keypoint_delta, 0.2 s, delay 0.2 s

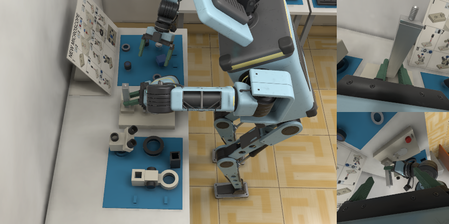R -54 1368 1164, -28 76 -58, 90 0 -43, 110. L -167 1487 1033, -91 42 1, 2 0 100, 26. Base. Camera 1585, 1 84 55, 100 -1 0

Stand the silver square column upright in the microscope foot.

R500500500 L500502500500500518500500482 B500500500
